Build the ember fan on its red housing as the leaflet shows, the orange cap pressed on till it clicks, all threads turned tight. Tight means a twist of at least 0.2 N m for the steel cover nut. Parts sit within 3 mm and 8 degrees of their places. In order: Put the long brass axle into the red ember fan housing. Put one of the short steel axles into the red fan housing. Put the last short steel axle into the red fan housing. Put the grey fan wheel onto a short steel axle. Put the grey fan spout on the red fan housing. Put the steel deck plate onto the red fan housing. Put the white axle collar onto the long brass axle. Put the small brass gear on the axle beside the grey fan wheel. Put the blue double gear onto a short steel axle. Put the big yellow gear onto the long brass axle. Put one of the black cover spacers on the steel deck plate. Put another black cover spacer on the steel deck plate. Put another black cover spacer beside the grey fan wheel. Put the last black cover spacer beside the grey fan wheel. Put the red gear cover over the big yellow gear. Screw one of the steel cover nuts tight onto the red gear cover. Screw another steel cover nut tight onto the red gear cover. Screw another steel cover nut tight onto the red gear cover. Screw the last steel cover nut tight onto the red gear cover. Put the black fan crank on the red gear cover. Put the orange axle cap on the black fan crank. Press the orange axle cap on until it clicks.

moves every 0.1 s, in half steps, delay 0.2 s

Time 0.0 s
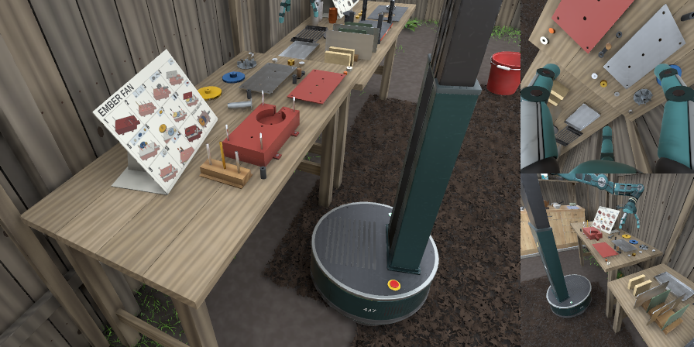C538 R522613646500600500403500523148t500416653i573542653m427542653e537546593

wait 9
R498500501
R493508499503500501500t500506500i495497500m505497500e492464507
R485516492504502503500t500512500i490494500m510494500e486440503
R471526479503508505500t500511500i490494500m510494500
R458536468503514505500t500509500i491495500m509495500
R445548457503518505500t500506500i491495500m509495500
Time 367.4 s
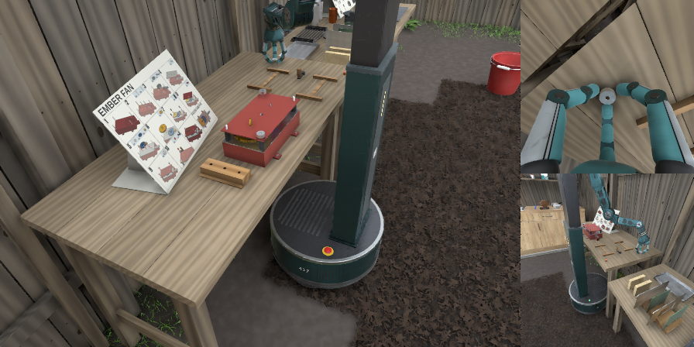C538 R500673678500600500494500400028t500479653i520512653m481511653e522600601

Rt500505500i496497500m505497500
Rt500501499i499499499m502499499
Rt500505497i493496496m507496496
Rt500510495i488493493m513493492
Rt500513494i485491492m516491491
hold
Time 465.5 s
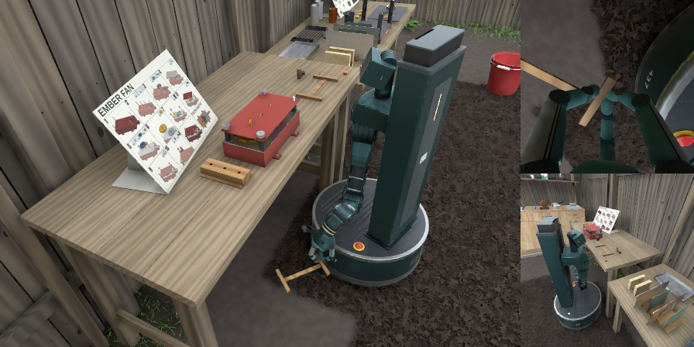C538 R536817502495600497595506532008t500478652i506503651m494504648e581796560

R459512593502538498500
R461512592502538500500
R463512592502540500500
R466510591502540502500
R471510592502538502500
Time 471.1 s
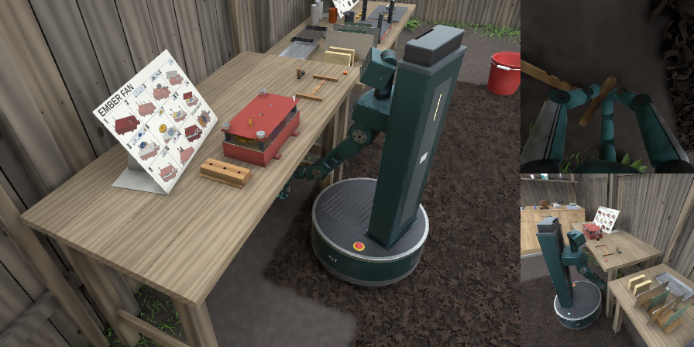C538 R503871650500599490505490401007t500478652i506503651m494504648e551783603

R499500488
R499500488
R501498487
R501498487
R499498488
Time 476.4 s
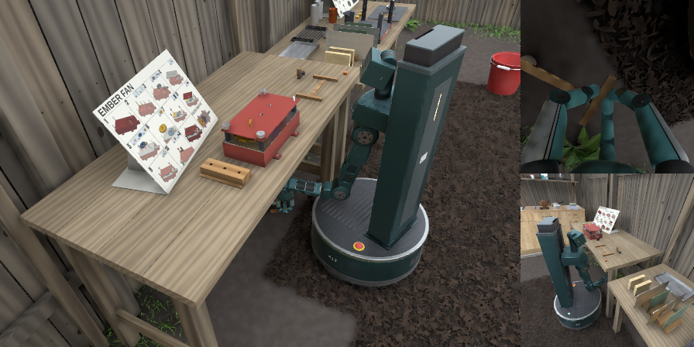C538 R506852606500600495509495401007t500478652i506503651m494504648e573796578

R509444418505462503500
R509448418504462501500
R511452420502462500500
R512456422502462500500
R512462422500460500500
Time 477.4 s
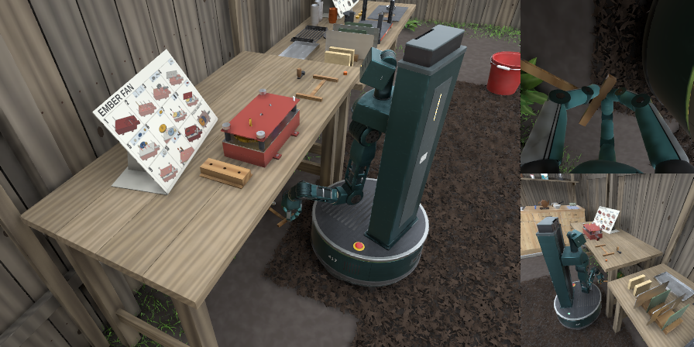C538 R512827564498600502570503429007t500478652i506503651m494504648e582797572

R520488424498462498500
R522490424498462498500
R524492423498462498500
R528494422498462498500
R528496422498462498500
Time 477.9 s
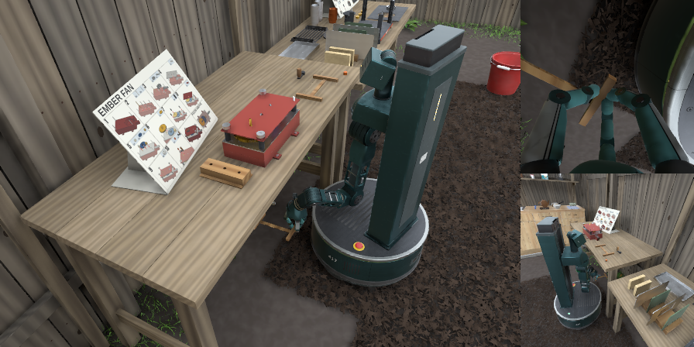C538 R517824543499600501591502458007t500478652i506503651m494504648e582797570

R530496422498462498500
R532494421498462500500
R535492423498462502500
R536490423498462500500
R536488423498462502500
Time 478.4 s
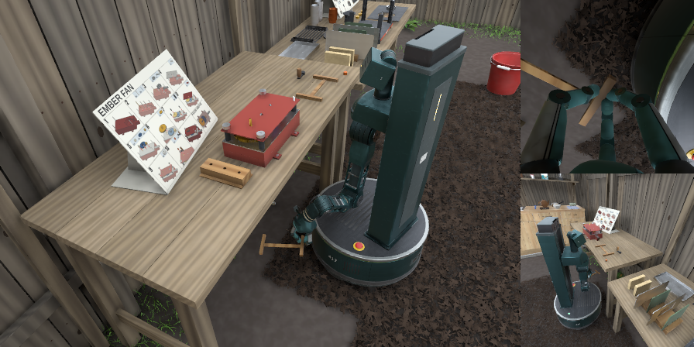C538 R526822522499600500600501492007t500478652i506503651m494504648e581796565

R538486422497462505500
R541484424497462505500
R541482424497462505500
R539482426495462507500
R539482426496462509500
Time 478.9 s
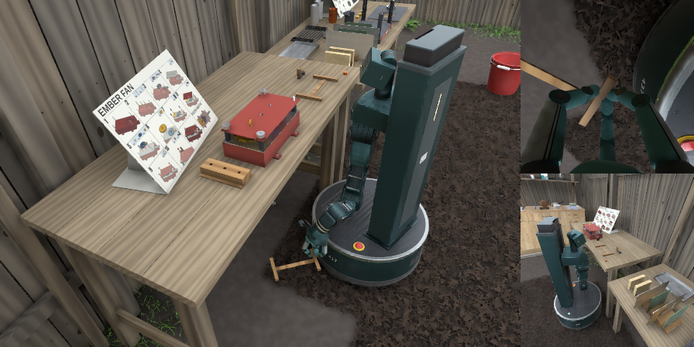C538 R536819502496600498596504527007t500478652i506503651m494504648e581795558

R540484428494464510500
R538484430494466510500
R534486441494470510500
R526490451494476510500
R520494467495484507500
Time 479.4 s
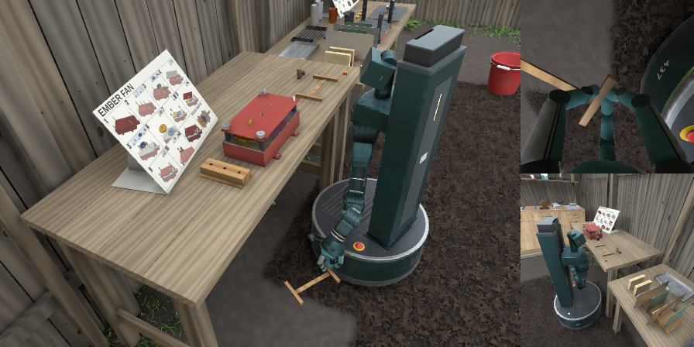C538 R546814482489599492581514557007t500478652i506503651m494504648e582794551

R512494479497490505500
hold
R502500498
hold
R500500500
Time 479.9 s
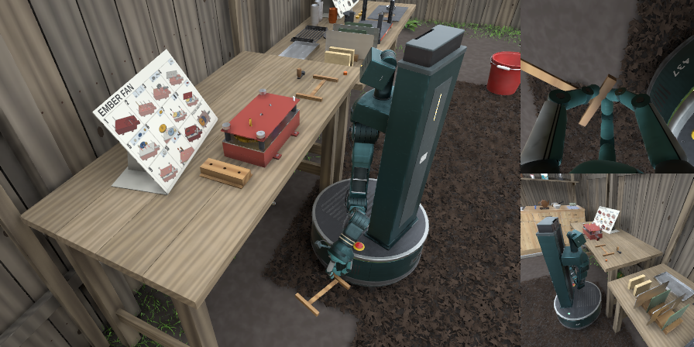C538 R550813476485598488574519565007t500478652i506503651m494504648e583793550

hold
R500496500
R500490500e500492500
R500482500e500482502
R500476500e500474502
R500472500e500470502
R500466500e500466500
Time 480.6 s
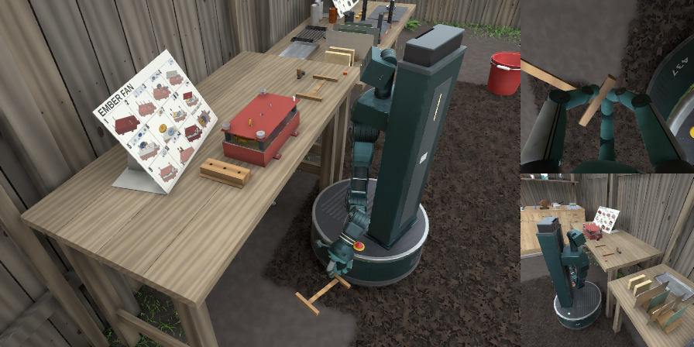C538 R550810476485598488574519565007t500478652i506503651m494504648e583790550

R500458500e500462500
R500452500e500458498
R500448500e499456496
R500450500e500456498
R500454500e500456500
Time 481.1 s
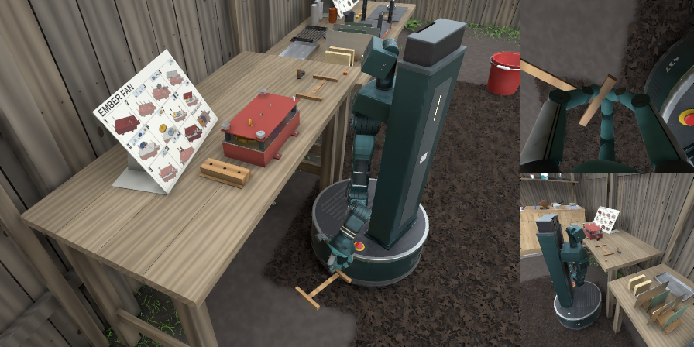C538 R550800476486598488574519565007t500478652i506503651m494504648e583779549

R500456500e500456500
R500456500e500458500
R500460500e500460502
R500460500e500460502
R500458500e500458502
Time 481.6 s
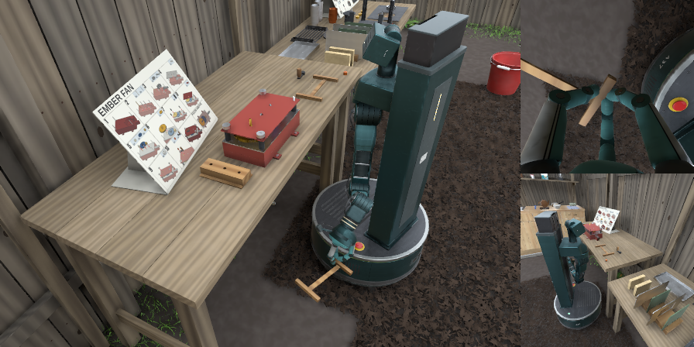C538 R550787476485598488574519565007t500478652i506503651m494504648e583768549

R500454500e500456500
R500458500e500458502
R500460500e500458502
R500458502e500458502
R500458500e500458502
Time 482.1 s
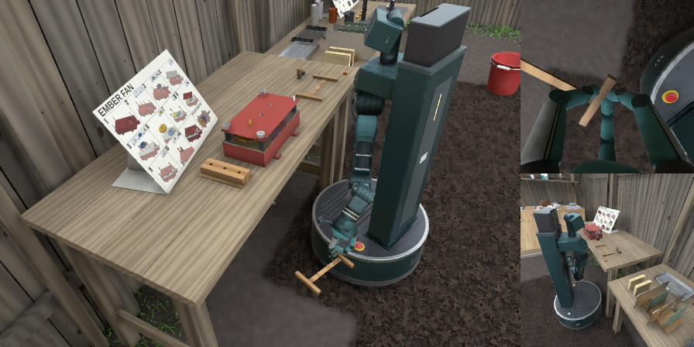C538 R550776476485598488574519565007t500478652i506503651m494504648e583757549

R500456500e500458500
R500456500e500458500
R500456500e500458500
R500460500e500458502
R500456500e500458500
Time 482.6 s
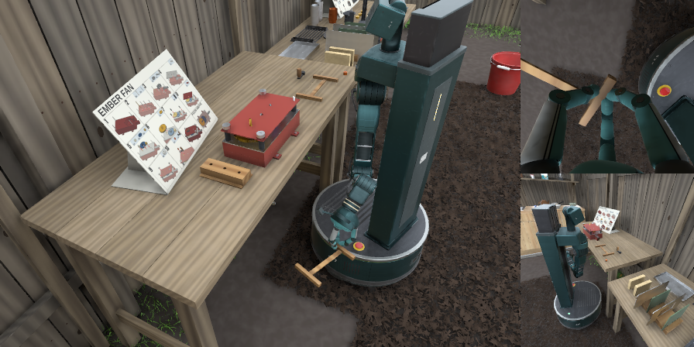C538 R550765476485598488574519565007t500478652i506503651m494504648e583745549

R500456500e500458500
R500458500e500458500
R500460500e500458502
R500458500e500458502
R500458500e500458502
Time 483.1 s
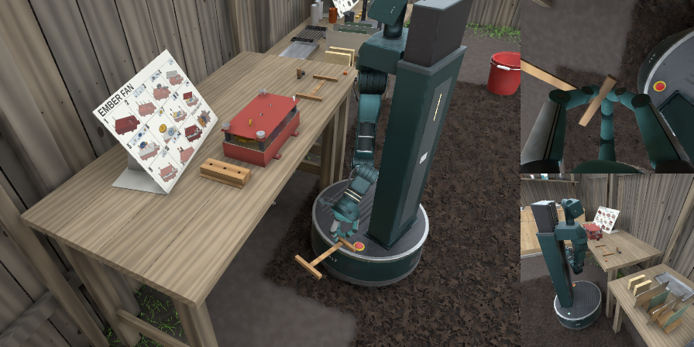C538 R550754476486598488574519565007t500478652i506503651m494504648e583734549

R500456500e500458500
R500458500e500458502
R500458500e500458502
R500458502e500458502
R500458500e500458502
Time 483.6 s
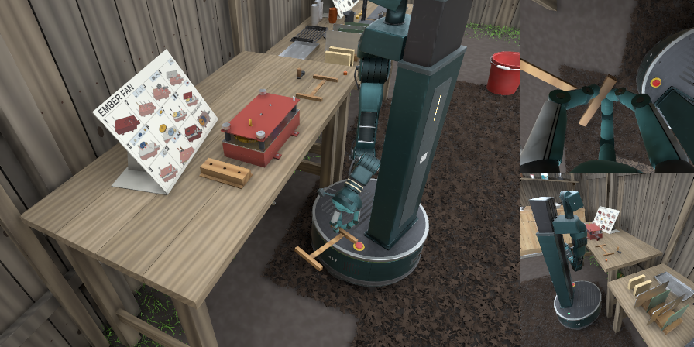C538 R550742476486598488574519565007t500478652i506503651m494504648e583723549

R500456500e500458500
R500458500e500458500
R500458500e500458500
R500456500e500458500
R500458500e500458500
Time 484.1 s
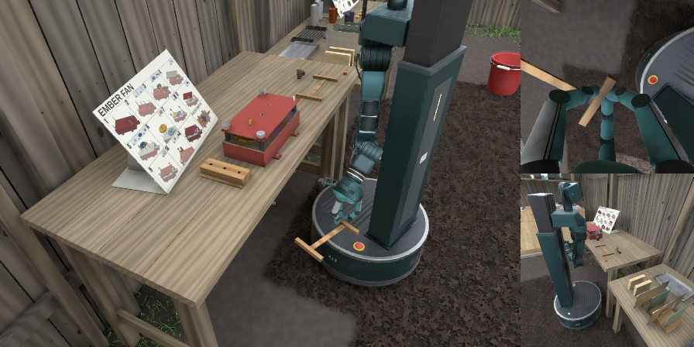C538 R550731476486598488574519565007t500478652i506503651m494504648e583711549

R500458500e500458500
R500458500e500458502
R500458500e500458502
R500464500e501458504
R500472500e501462506
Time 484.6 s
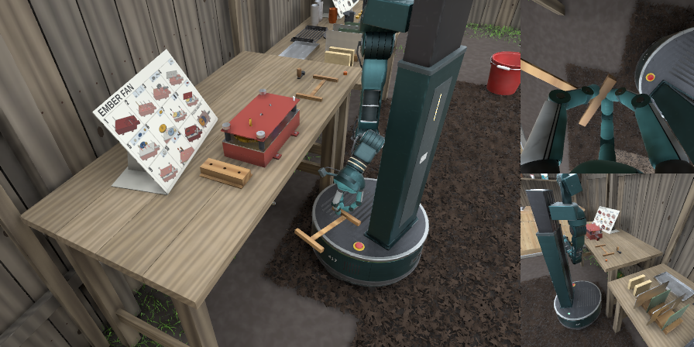C538 R550720476485598488574519565007t500478652i506503651m494504648e583700549

R500476500e501470504
R500482500e500482502
R500490500e500492500
hold
hold
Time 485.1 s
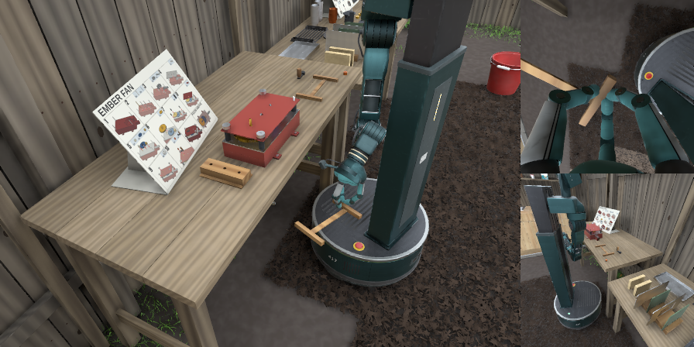C538 R550714476485598488574519565007t500478652i506503651m494504648e583693550

hold
R500494500
R500488500e500490500
R500482500e500482502
R500476500e500474502
R500470502e500470502
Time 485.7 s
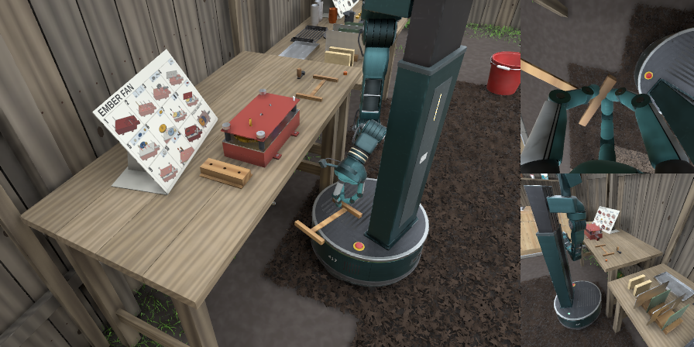C538 R550712476485598488574519565007t500478652i506503651m494504648e583691550

R500460500e500462500
R500454500e500458500
R500448500e499456496
R500446500e499456496
R500450500e499456496
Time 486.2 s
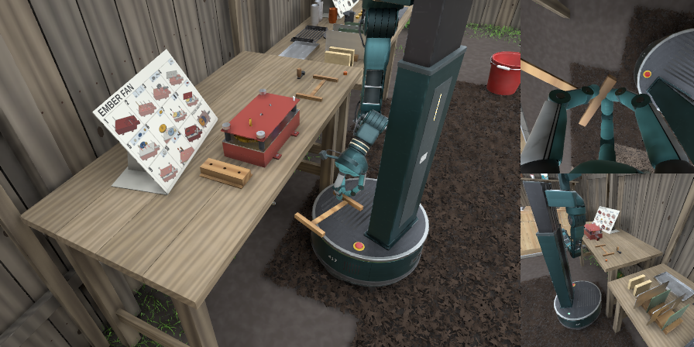C538 R550702476486598488574519565007t500478652i506503651m494504648e583681549

R500456500e500458500
R500458500e500458502
R500458500e500458502
R500458500e500458500
R500460502e500460502
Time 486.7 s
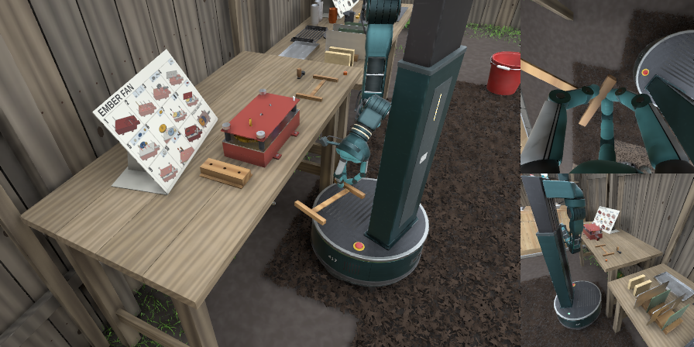C538 R550689476485598488574519565007t500478652i506503651m494504648e583670549

R500460500e500460502
R500458500e500458500
R500458500e500458500
R500458500e500458502
R500456500e500458500
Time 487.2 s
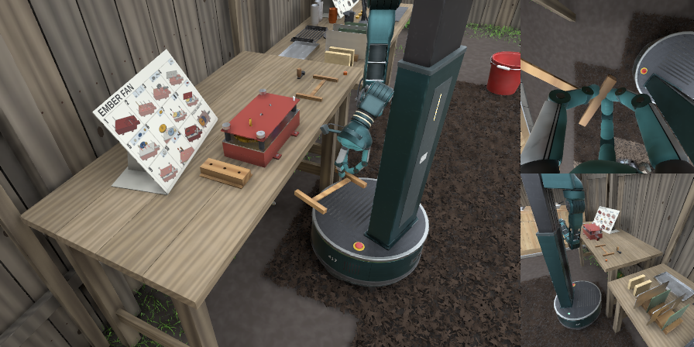C538 R550678476486598488574519565007t500478652i506503651m494504648e583659549

R500456500e500458500
R500458500e500458502
R500458500e500458502
R500458502e500458502
R500456500e500458500
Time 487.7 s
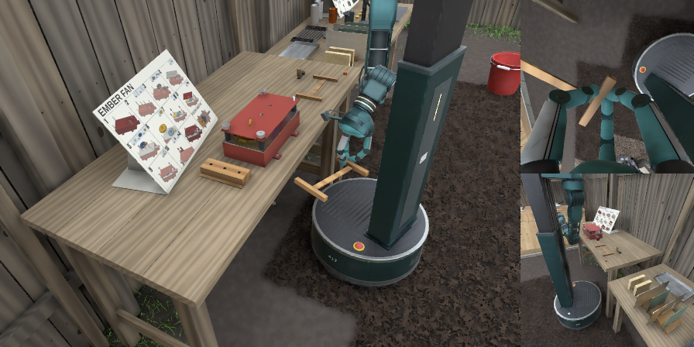C538 R550667476486598488574519565007t500478652i506503651m494504648e583647549

R500456500e500458500
R500458500e500458502
R500458500e500458502
R500458500e500458500
R500456500e500458500
